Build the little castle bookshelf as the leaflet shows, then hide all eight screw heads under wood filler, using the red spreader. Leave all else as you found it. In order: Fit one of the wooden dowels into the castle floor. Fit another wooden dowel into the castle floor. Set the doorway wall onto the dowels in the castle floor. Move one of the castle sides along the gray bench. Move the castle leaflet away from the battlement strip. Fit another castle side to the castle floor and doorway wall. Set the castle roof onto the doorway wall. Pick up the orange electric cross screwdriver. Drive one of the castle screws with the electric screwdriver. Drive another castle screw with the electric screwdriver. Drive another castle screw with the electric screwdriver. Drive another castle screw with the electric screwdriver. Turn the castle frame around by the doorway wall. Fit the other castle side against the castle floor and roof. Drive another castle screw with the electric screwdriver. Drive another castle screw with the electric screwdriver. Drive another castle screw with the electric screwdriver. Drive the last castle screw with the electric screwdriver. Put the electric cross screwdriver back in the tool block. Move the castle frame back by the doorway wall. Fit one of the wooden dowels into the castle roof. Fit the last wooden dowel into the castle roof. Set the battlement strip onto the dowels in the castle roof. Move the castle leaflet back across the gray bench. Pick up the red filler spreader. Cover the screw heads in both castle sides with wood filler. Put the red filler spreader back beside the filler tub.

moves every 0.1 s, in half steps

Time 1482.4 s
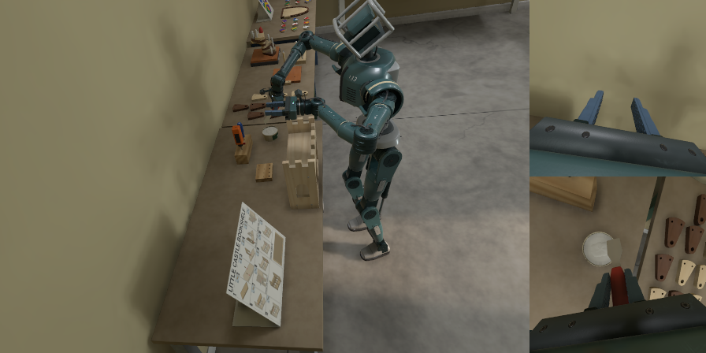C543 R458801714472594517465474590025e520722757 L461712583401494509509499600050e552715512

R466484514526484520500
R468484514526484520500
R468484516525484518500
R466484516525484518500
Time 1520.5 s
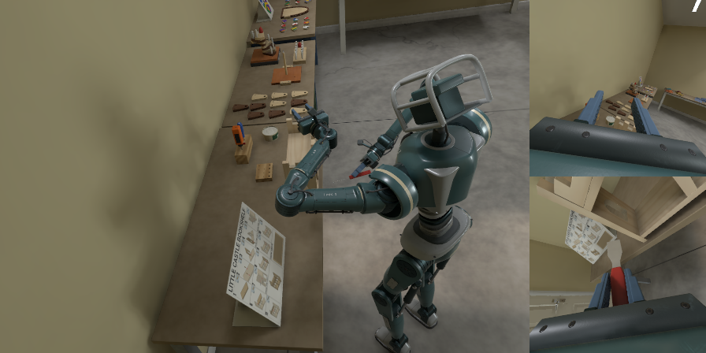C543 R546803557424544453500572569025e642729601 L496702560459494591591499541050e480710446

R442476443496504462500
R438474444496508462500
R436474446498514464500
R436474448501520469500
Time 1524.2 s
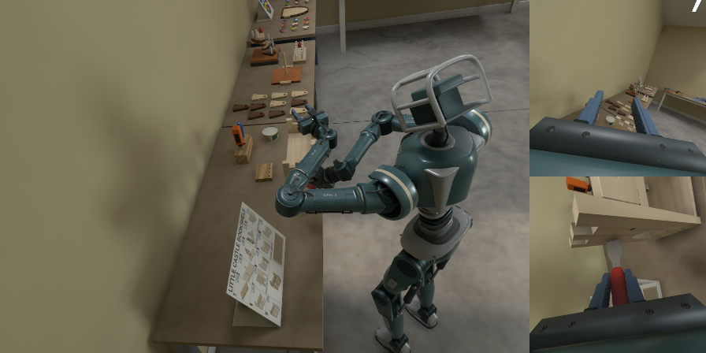C543 R492779534428555541559581495025e582739566 L496702560459494591591499541050e480711446

R515488491502504500500
R513488480504506499500
R510490466506508499500
R508492464508512501500
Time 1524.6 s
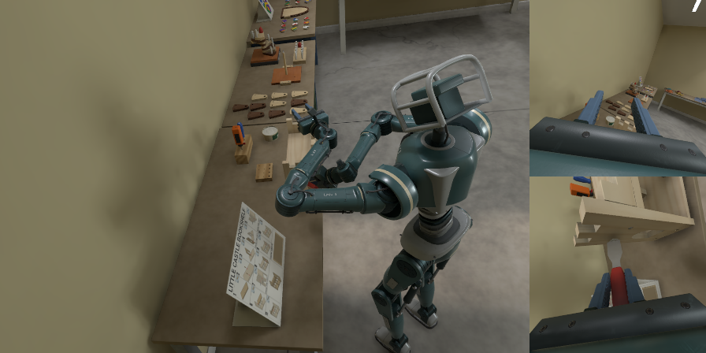C543 R495776530430554545559581495025e580739564 L496702560459494591591499541050e480711446

R504496477506510501500
R503498491
hold
hold
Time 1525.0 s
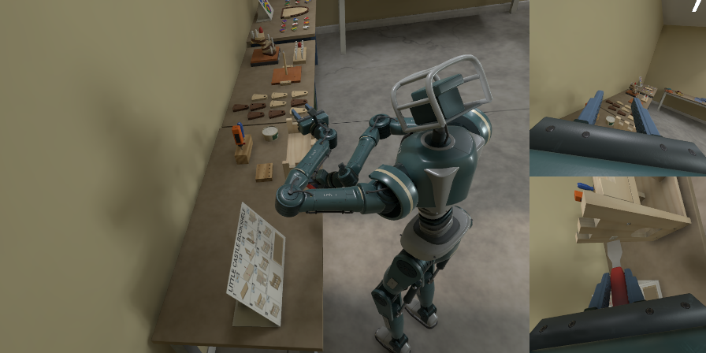C543 R496776527431553550559581495025e578739560 L496702560459494591591499541050e480711446

R512508500498496498500e506496513
R527518502496494499500
R544528509494490501500
R551532514494490501500
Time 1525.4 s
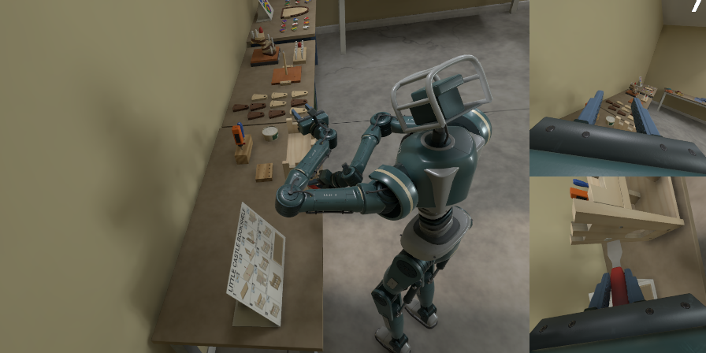C543 R501779528429554546559581495025e581740565 L496702560459494591591499541050e480711446

R536518522496494501500
R518506525
R509494517
R511490506
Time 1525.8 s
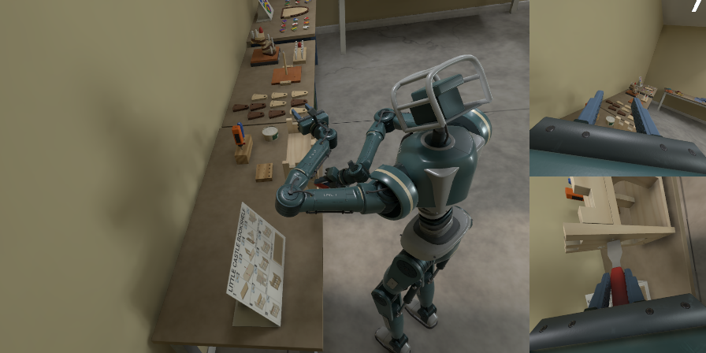C543 R507781532428555543559581496025e586741571 L496702560459494591591499541050e480711446

R514488502
R517490503
R517488503
R516488501
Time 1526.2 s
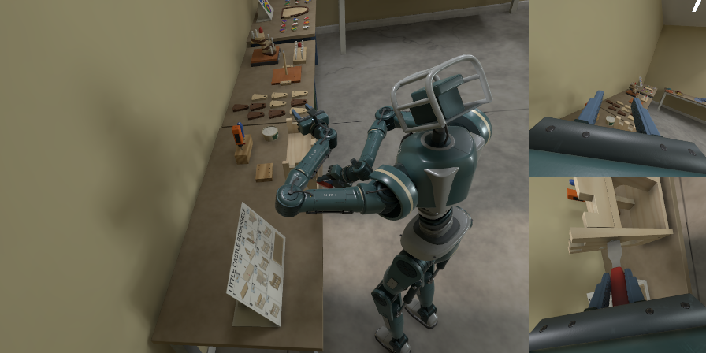C543 R510779532428555542559581496025e587740573 L496702560459494591591499541050e480711446

R515488491
R515488481504504499500
R511490468506508499500
R508492464508514499500
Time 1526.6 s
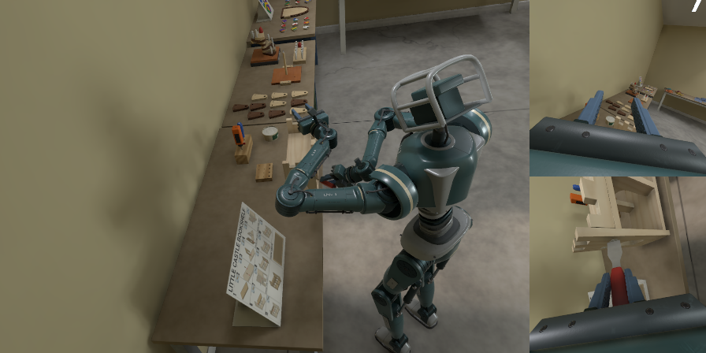C543 R513776529429554546559581496025e585740570 L496702560459494591591499541050e480711446

R504496475508510499500
R503498491
hold
hold
